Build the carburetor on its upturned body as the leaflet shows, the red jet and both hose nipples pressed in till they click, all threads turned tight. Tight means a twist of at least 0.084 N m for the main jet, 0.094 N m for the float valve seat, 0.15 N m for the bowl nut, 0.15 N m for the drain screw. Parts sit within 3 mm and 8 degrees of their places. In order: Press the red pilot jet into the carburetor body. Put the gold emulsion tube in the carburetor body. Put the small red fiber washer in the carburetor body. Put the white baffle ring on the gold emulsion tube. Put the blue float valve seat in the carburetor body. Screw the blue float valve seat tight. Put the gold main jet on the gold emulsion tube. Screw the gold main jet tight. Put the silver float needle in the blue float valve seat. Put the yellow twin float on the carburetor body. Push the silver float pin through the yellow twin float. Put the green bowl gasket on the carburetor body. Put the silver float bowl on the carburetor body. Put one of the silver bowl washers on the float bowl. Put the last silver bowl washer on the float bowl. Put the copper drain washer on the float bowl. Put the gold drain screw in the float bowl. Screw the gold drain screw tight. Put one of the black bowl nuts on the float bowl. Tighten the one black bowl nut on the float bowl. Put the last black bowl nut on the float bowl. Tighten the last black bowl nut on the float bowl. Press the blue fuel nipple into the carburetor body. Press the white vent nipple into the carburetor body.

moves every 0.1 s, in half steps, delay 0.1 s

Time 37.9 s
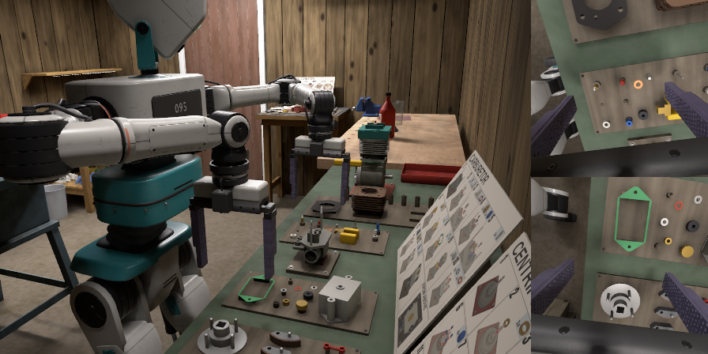C516 R487600436500600500593500464128e429529389 L538602536498600498593501463128e522532610

L504504498504498496500e505496489
Le503498494
Re499506499
hold
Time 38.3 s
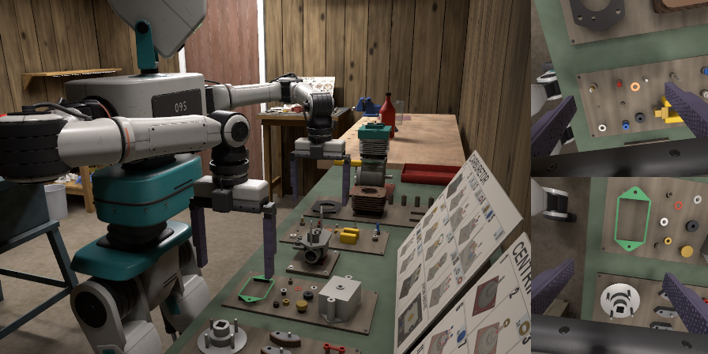C516 R487600436500600500593500464128e429529389 L539603535500600500593500464128e523531609

hold
L500500500500500500472
L500506500
L500514500500500500460
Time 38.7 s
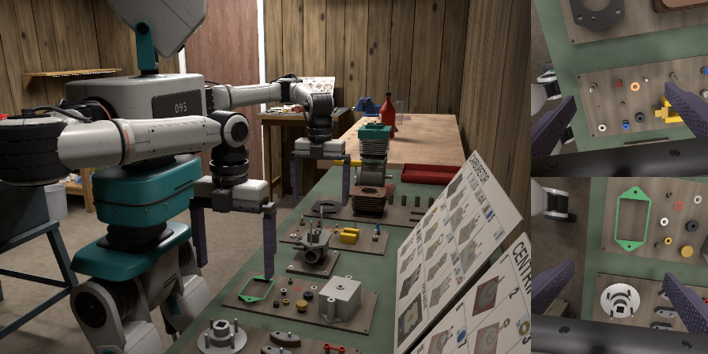C516 R487600436500600500593500464128e429529389 L539603535500600500593500464115e523532609

L500516500500500500460
L500516503500500500460
L500516503500500500470
L501514501500500500464
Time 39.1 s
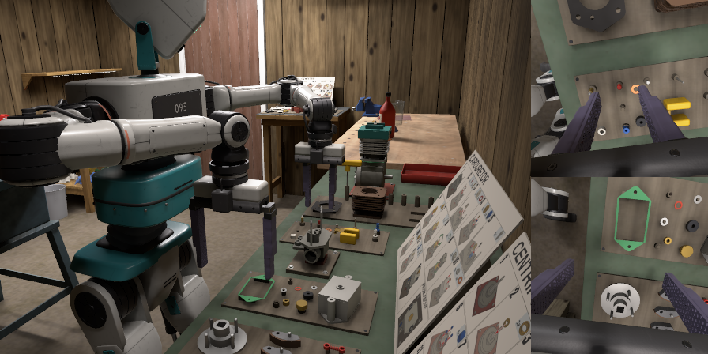C516 R487600436500600500593500464128e429529389 L539607536500600500593500464045e523533609

L500514500
L500514500
L499510501
hold
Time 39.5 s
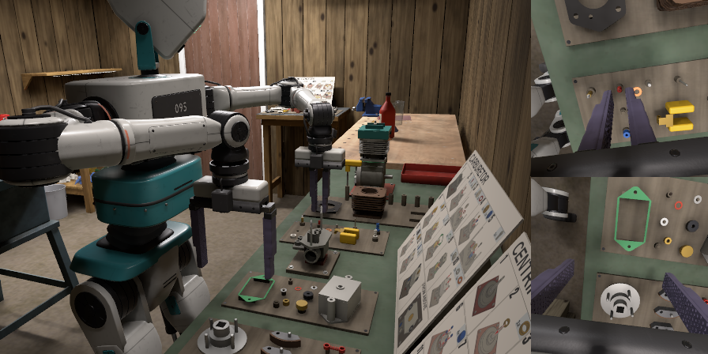C516 R487600436500600500593500464128e429529389 L539610536500600500593500464018e523534609

hold
hold
L501514501
L501526501
L501530501
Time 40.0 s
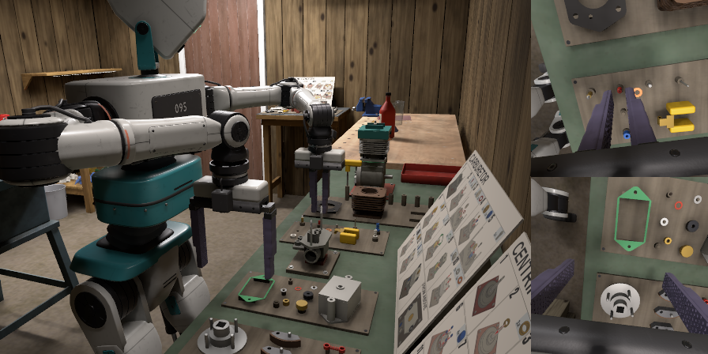C516 R487600436500600500593500464128e429529389 L539612536500600500593500464018e523536609

L503528500e501504499
L500524500
L500518500
L500510500
